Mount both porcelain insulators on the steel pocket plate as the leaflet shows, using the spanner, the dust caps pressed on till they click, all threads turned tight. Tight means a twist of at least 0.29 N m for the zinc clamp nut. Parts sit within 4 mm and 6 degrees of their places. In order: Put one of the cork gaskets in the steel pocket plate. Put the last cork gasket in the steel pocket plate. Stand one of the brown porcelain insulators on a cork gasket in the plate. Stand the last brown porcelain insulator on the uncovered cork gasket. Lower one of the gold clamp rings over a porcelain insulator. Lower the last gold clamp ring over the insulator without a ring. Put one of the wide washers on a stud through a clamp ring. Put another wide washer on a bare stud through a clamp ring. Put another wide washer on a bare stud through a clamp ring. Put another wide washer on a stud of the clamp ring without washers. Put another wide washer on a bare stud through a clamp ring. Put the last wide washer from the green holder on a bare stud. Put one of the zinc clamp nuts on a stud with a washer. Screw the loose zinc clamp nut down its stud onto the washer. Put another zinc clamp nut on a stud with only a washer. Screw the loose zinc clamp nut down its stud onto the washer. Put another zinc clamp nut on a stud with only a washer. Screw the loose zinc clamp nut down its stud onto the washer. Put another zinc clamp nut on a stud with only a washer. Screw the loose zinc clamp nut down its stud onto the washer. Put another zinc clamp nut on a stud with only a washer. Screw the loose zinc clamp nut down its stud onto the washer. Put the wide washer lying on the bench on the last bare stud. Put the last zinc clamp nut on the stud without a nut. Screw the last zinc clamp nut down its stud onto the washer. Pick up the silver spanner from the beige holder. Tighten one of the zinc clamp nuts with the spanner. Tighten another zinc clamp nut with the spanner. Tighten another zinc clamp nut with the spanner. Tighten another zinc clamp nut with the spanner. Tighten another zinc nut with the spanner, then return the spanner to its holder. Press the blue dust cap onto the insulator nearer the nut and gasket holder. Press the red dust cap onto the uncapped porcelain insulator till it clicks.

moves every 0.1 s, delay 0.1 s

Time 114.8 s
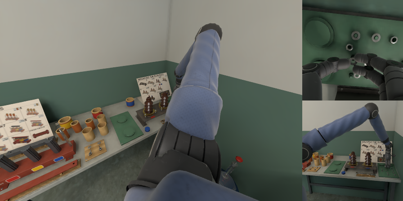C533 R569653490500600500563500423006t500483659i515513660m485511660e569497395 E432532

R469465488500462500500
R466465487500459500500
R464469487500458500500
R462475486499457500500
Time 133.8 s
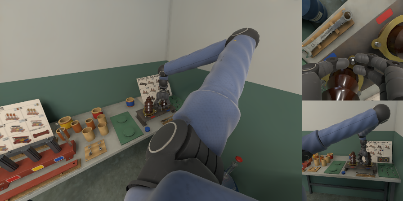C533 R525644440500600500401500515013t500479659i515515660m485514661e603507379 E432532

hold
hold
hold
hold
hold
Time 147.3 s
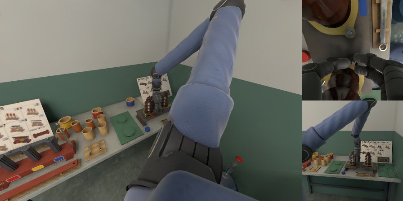C533 R511644431500600500537500407012t500480659i515513660m485516661e578482381 E432532

hold
hold
hold
hold
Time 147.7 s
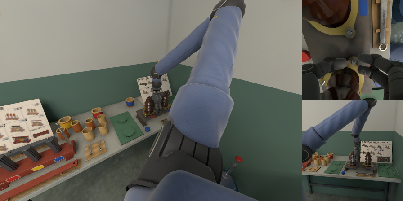C533 R511644431500600500537500407024t500476658i515522660m485523660e578482381 E432532

R501493498
R501486498
R500482499
R500482499
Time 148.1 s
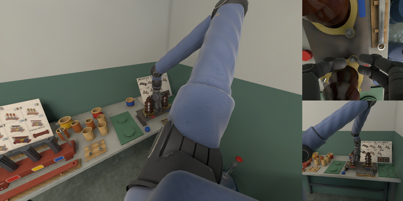C533 R511639431500600500537500407025t500475658i515522660m485523660e578480379 E432532

R501487499
R501494499
hold
hold
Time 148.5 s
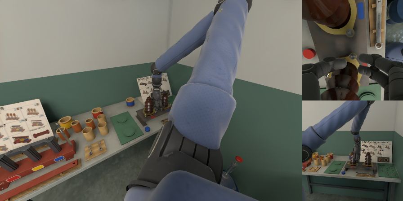C533 R511636431500600500537500407025t500475658i515522660m485523660e578478377 E432532

R502488500t500499500i500502500m500501500
R506475502t500491500i500510500m500510500
R511459505t500486505i500518509m500518509
R514448507500501500500t500482514i500519516m500518516
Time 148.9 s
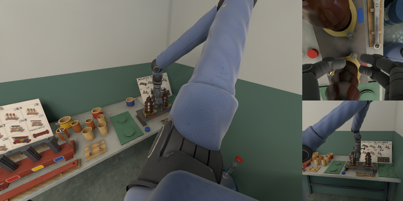C533 R513626432500600500537500407041t500468660i515531662m485532663e580472371 E432532

R516442508t500483517m500512514
R519443510
R528454517i500504504m500504504
R539467524e508496490
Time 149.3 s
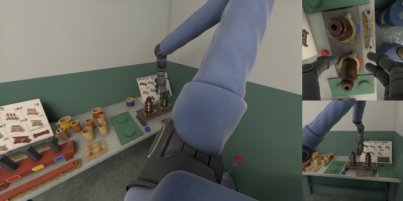C532 R525601440500600500536500407073t500451678i515546677m485546678e582461358 E432532

R547481529500501500500e517511500
R551494531m500501500e525525509
R552500531e518524512
R551504530500501499500e505515513
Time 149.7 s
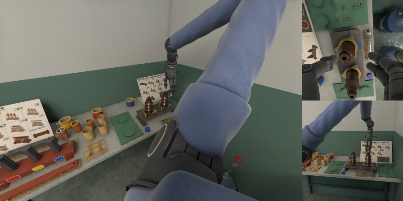C533 R547599454498600500535500406074t500451677i515548678m485548678e591468357 E432532

R545515527498501500500e499517521
R541529524496500501500
R534544521494500502500e493530536
R527552517493500503500e490534539
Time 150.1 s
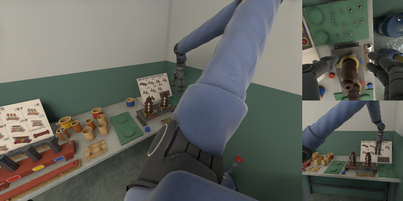C533 R563615465495599491534493406074t500451677i515548678m485548678e590476368 E432532

R524555515493500504500
R522553514493500504500
R522553513493500504500
R521551512494500503500
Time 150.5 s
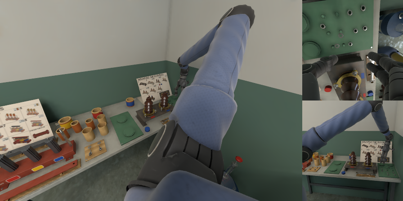C533 R573639471488597478535484408074t500451677i515548678m485548678e587494383 E432532

R516538509496500502500
R511524505497500502500
R505510501
hold
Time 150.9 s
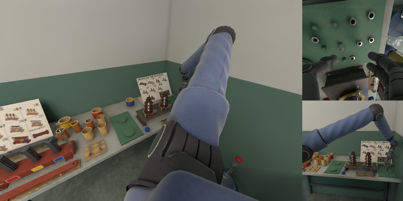C533 R577649472485595474536481409074t500451677i515548678m485548678e584505391 E432532

hold
hold
hold
R500500500
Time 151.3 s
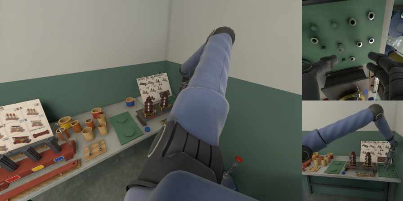C533 R577649473486596475536481409074t500451677i515548678m485548678e584505391 E432532

hold
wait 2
R500499498
R501500495500501500500
R501500494
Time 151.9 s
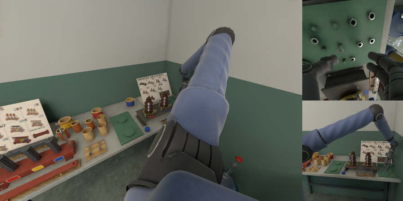C533 R577649473486596475535481408074t500451677i515548678m485548678e585505391 E432532

R501500494500502500500
R501501493
R502501493500502500500
R502501494500502500500
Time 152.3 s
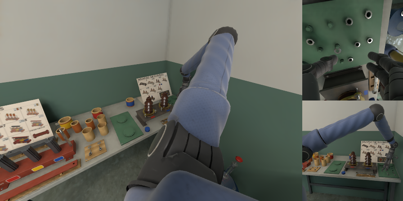C533 R578650470485596475532481407074t500451677i515548678m485548678e587505389 E432532

R501500494500502500500
R501500494
R501502495500501500500
R500503498
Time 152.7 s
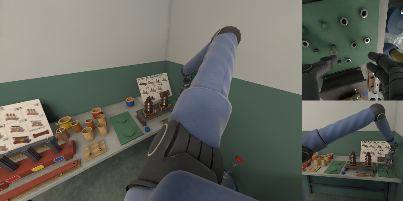C533 R578651468484596475531481407074t500451677i515548678m485548678e589505388 E432532

R500504499
R500504499
R500504498
R500504498
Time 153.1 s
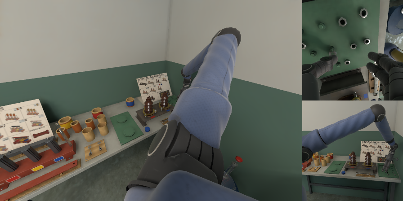C533 R578653468484596475530481407074t500451677i515548678m485548678e589506388 E432532

R499504499
R500504499
R500503499
R500498498
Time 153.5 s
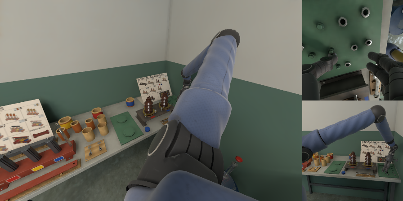C533 R578655468484596475530481407074t500451677i515548678m485548678e590508389 E432532

R500498498
hold
hold
hold
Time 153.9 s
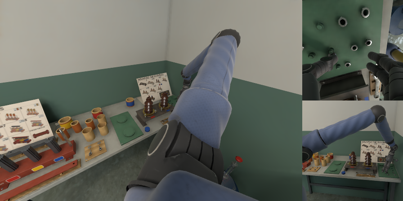C533 R578655468484596475530481407074t500451677i515548678m485548678e590507389 E432532

hold
R500499497
R501499495
R502499491
R502499487
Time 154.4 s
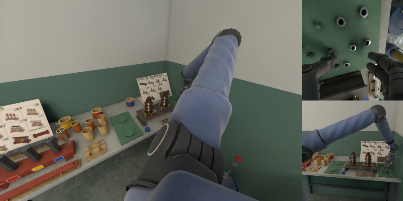C533 R579655465484596475530481407075t500451677i515548678m485548678e591506388 E432532

R502499484
R503499484
R503499484
R502499484
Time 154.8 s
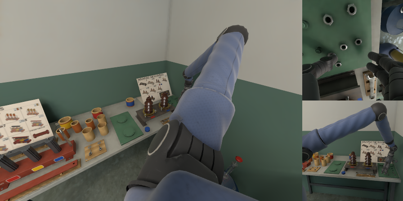C533 R580655459484596476530481407075t500450677i515548678m485548678e594503384 E432532

R502499484
R503499485t500501500
R502499488
R501499491
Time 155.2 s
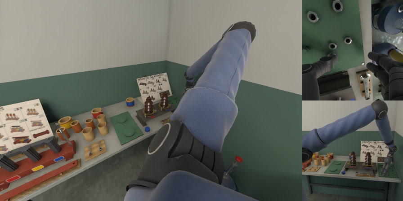C533 R581655453484596476530481407075t500451677i515548678m485548678e597501380 E432532

hold
hold
hold
hold
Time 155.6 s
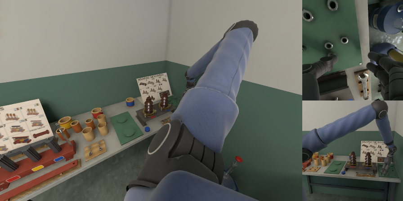C533 R581655453484596475530481407074t500451677i515548678m485548678e597500380 E432532

R499496499t500505495i500496495m500496495
R498492502501501499500t500509490i500488484m500488484
R494488514509503494500t500512484i500488483m500487483
R490488524516504489500t500511487i500489488m500489488
R490491524516504489500t500507492i500490496m500490496
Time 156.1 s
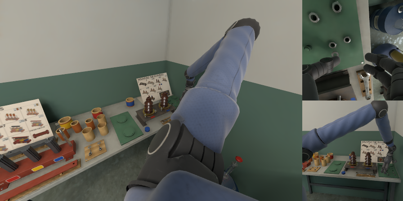C533 R579652459492599488526490404046t500465662i515533661m485533661e598497377 E432532

R492495520513503491500t500504497i500490499m500490499
R495498511507502495500t500503500i500495500m500495500
R498499504t500504500i500495500m500496500
Rt500506500
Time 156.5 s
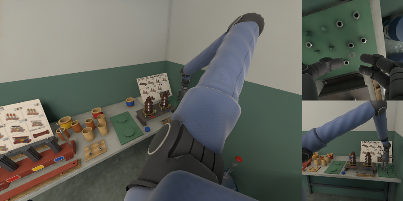C533 R578651465500600499522499402033t500469659i515525660m485525660e597495376 E432532

Rt500503499i500499499m500499499
Rt500506498i500497498m500496498
Rt500499500i500499500m500499500
R499498498t500503499i500496499m500496499
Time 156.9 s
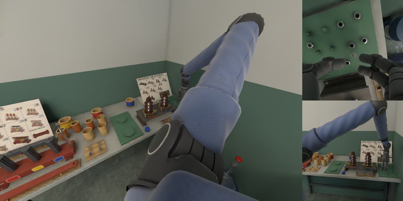C533 R577651465500600500522500402024t500475657i515522659m485522659e597495376 E432532

Rt500501501i500501501m500501501
Rt500503500i500498500m500498500
Rt500500501i500502501m500502501
hold
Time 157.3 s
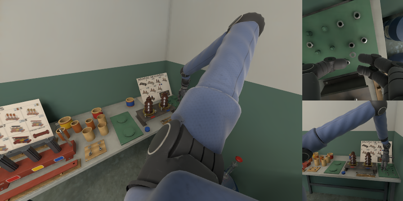C533 R577651465500600500522500402023t500476658i515522660m485522660e598495376 E432532

hold
R499500499
R499502499
R500504499
R500504499
R499504499
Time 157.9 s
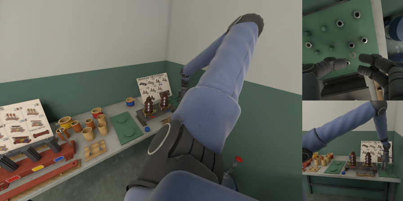C533 R577653465500600500522500403024t500476658i515522660m485522660e597496377 E432532

R499503498
R500503498
R500504499
R500504499
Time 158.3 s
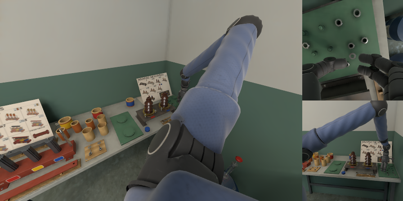C533 R577655465500600500522500403024t500476658i515522660m485522660e597498378 E432532

R500504499501500499500
R500504499e501511506
R499504499500500500500
R499504499
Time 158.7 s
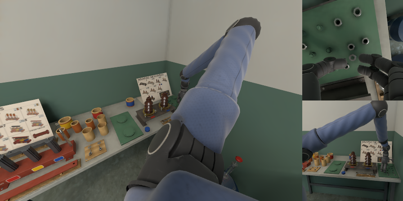C533 R577658465500600500522500403024t500476658i515522660m485522660e598500378 E432532

R500504499
R500504499
R500504499
R500504499
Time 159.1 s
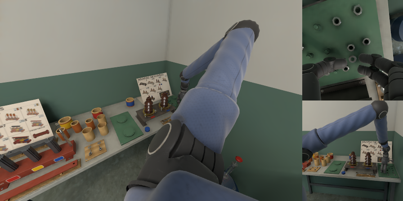C533 R577660465500600500522500403024t500476658i515522660m485522660e598501379 E432532

R500504499
R499504499
R499504499
R500504499
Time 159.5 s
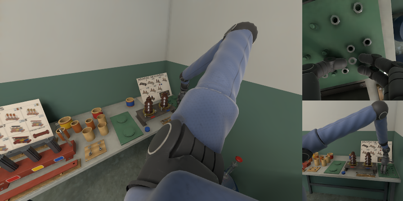C533 R577662465500600500522500403024t500476658i515522660m485522660e598502380 E432532

R500498499
hold
hold
hold
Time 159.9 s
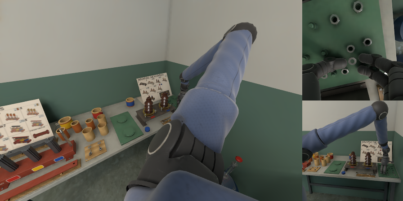C533 R577663465500600500522500403024t500476658i515522660m485523660e598502380 E432532

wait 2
Rt500501500i500499500m500499500
Rt500505500i500495500m500495500
hold
R500499499t500504500i500495500m500495500
Rt500503500i500495500m500495500
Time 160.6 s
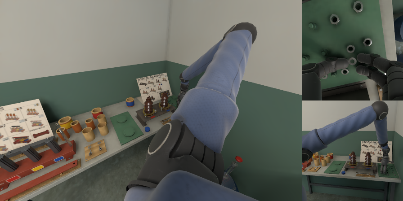C533 R577663465500600500522500403015t500481658i515518660m485518660e598502380 E432532

Rt500503500i500495500m500495500
Rt500503500i500495500m500495500
Rt500504500i500495500m500495500
Rt500501500i500499500m500499500
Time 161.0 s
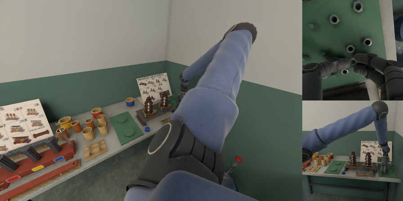C533 R577663465500600500522500403007t500483659i515513661m485513661e598502380 E432532

Rt500501499i500499499m500499499
Rt500502497i500498498m500498498
Rt500502498
Rt500504498i500497499m500497499
R500499499
hold
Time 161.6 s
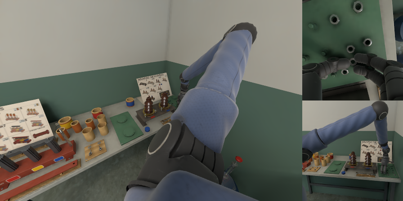C533 R577663465500600500522500403007t500483659i515513660m485513660e598502380 E432532

hold
R500495499
R499489499500499500500
R493476499500495500500
R487464498500489500500
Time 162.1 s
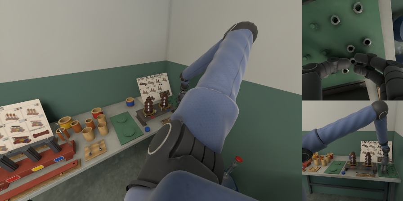C533 R576658465500600500526500403007t500483659i515513660m485513660e597499378 E432532

R478453497500481500500
R471447497500475500500e483471493
R467445496500472500500e480470493
R467446497500471500500e477469493
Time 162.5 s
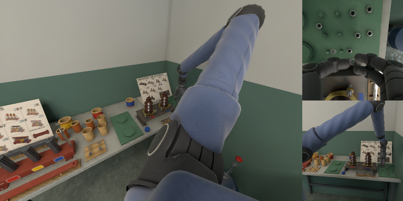C533 R566639464500600501553500415007t500483659i515513660m485513660e591484373 E432532

R466444497499471500500e473468493
R467446497499472500500
R463448497499470500500
R458453496499469501500
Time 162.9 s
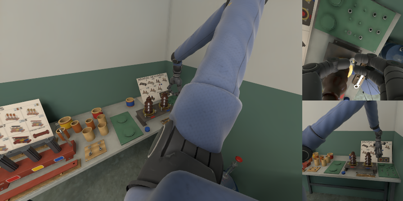C533 R552615463501600501585500447007t500483659i515513660m485513660e578467367 E432532

R449468495499470501500
R442483495500470501500
R438494495500470501500
R438500494500471500500e476505518
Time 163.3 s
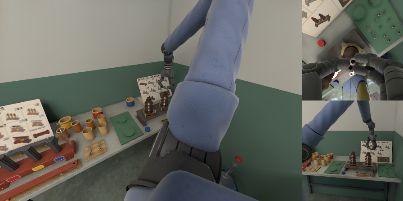C533 R525603461501600501600499497007t500483659i515513660m485513660e563459367 E432532

R440507491500471500500e484513522
R444515487499469501500e479512522
R454528482499469501500
R463540477500470501500
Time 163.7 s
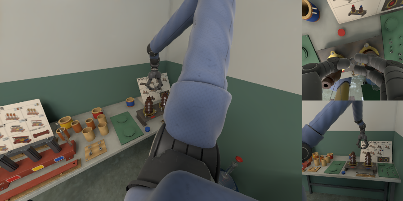C533 R503608457501600500593499538007t500483659i515513660m485513660e553461375 E432532

R470547475500471501500
R475547475500473501500
R482536480500480502500
R489523487501487502500
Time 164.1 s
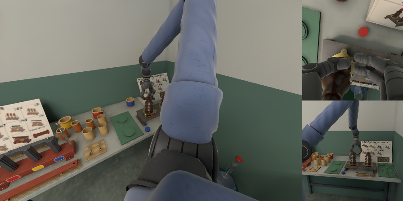C533 R490629447502600500569499573007t500483659i515513660m485513660e544467383 E432532

R495509493501494501500
hold
hold
R501499499500500501500
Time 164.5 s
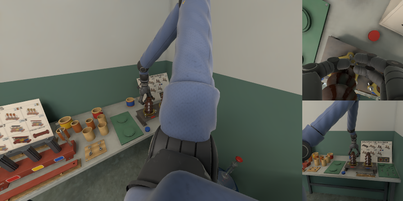C533 R487633444501600500562499578007t500483659i515513660m485513660e543468384 E432532

hold
hold
R500500498
R500502497
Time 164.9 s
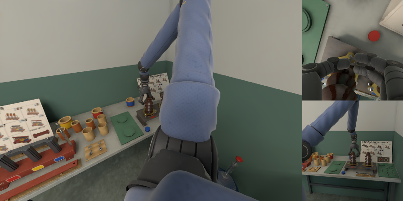C533 R487633444500600500562500578007t500483659i515513660m485513660e544469384 E432532

R500504497
R500504497t500503499
R500504497
R500504497
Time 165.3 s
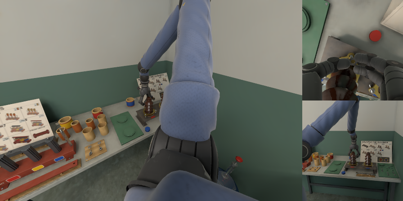C533 R487636444500600500562500578007t500483659i515513660m485513660e544470385 E432532

R500504497
R500503497
R500503497
R500503498
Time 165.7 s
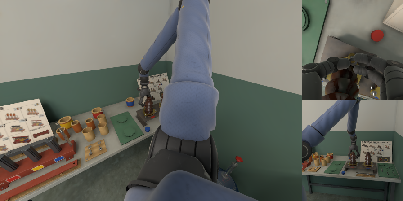C533 R487638443500600500562500578007t500483659i515512660m485513660e544471386 E432532

R500504498
R500504498
R501504498
R501504499
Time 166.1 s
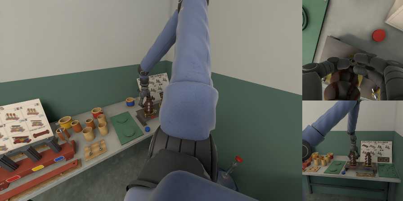C533 R487641443500600500562500578007t500483659i515512660m485513660e543473388 E432532

R501504499
R501498499
R500496499t500503498i500498499m500497499
hold
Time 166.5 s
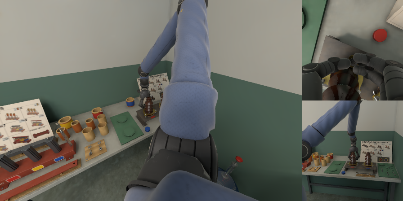C533 R487642443500600500562500578004t500484659i515510659m485511660e543473388 E432532

hold
Rt500502499i500499500
hold
Rt500501500i500499500m500499500
